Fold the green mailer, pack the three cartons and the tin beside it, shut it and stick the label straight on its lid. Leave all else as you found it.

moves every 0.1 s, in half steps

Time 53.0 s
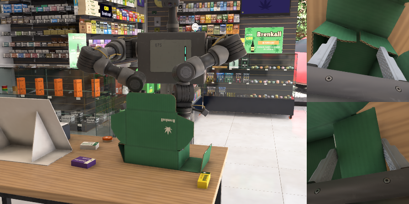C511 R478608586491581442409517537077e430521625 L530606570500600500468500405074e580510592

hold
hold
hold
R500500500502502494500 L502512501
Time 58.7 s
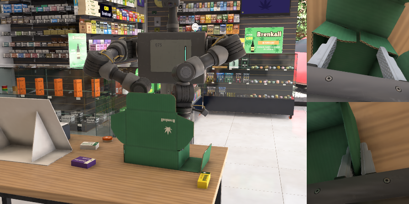C511 R476618588481587455408500540011e437526624 L530606570500600500468500405074e580510592

hold
hold
hold
hold
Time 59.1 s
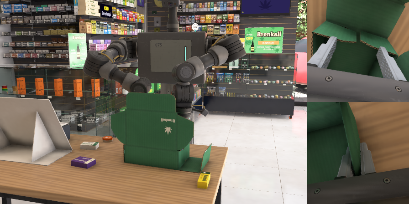C511 R476618588481588456408500540010e437526624 L530606570500600500468500405074e580510592

R496528495 L503510500501500498503
R496532495 L504494501500502500500
R495534494 L511472496500520500500
R495534494 L516452489497540500537
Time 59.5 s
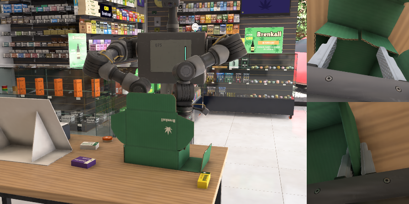C511 R476619588481589457408500540010e437527624 L531604571500600500463500407073e581508592

L515462487496556499500
L509482489496566499500
L504496488496572499500
L504498488494572498500e508470503
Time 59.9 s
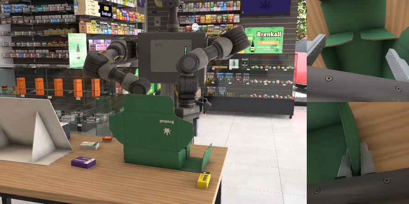C511 R476619588482589458408500539010e437527624 L533598569499600496428497430110e584501592

L506498489494572501500
L510498490494572501500
L517500491498572503500
L526502492499570507500
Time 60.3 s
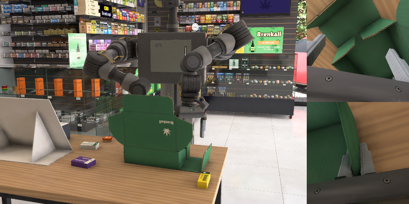C511 R476619588482589458408500540010e437527624 L535597569496600493404494473110e587497592

L536506495504570511500
L545508497507570513500
L550508498509570515500e573508503
L548512500509566515500e560514504
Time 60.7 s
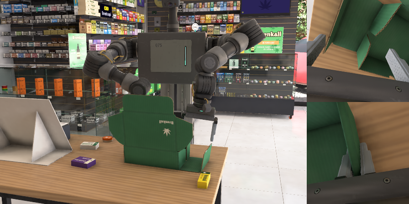C511 R476619588482589458408500540010e437527624 L544597569486599501403486521110e600496593

L527530501507544511500
L503548500
L482560501
L475566503e483560492
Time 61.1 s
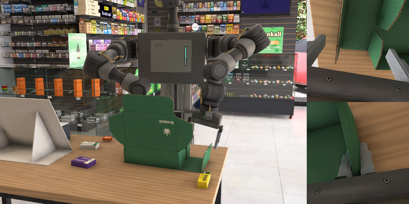C511 R476619588482589458408500540010e436527624 L547604570482598507410481539110e603502592

L476572504500500497500e476566494
L482574504499500494500
L487570500494500488500
L491560498492500484500
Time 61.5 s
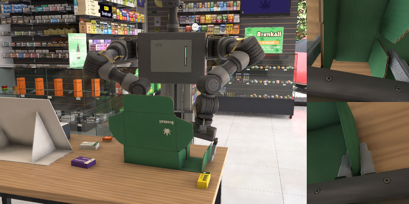C511 R476619588482589458408500540010e436527624 L543618571486599506409484539110e597513591

L494540498494500485500
hold
hold
hold
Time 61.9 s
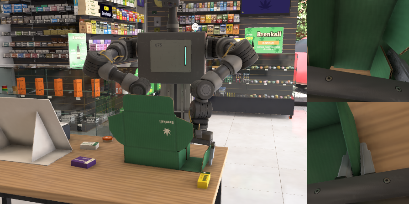C511 R476619588482589458408500540010e437527624 L543622571492600503408492539110e592516591

hold
R496532489489496504500
R495534486489492504500
hold
